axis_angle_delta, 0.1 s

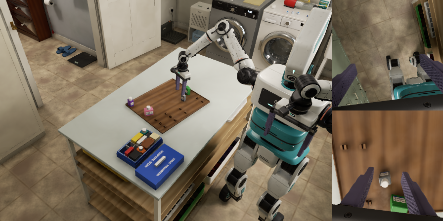R 115 -667 102, 4 0 -100, -17 -99 0, 56. L 412 156 483, 0 0 -100, 0 -100 0, 128. Base. Camera 1220 379 1259, -51 -55 -66, -74 67 1

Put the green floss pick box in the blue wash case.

right position: -5.5 -1.4 -0.2; rotation: 0.09 0.44 -0.89 3.4
left position: 0.0 0.0 0.0; rotation: 0.67 -0.74 0.02 0.1
